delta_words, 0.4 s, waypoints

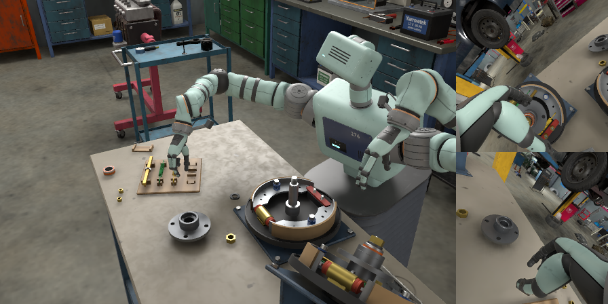R -165 705 1073, 13 99 -9, -57 0 -82, 14, tips 13 20 104, 13 58 105, 5 37 62. L 302 514 747, 0 100 0, 78 0 63, 81, tips 13 10 103, 18 -89 104, 3 -90 105. Base. Camera 814, -2 51 86, 100 3 0

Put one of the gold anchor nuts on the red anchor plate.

R left 68 down 6 away 16 tipnear 5 cw 25 tipright 5 open 1t500500500i500499500m500500500 L right 0 tipaway 0 B500500500
